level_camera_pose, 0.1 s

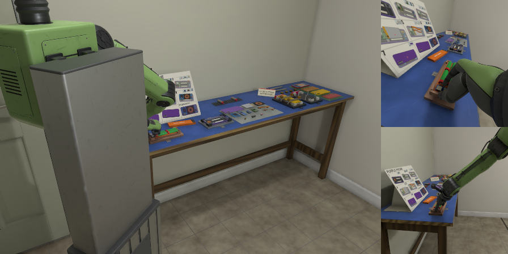R -204 682 1318, -15 90 40, 85 -10 53, 9, tips 15 30 124, 15 63 125, 6 45 72, -10 40 66. Base. Camera 722, 0 44 90, 100 -1 0
R449671579485590540585490553009t500500500i500500500m500500500r500500500 B500500500

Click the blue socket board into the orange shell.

R449670579485590541585490553010i499502500m500500501
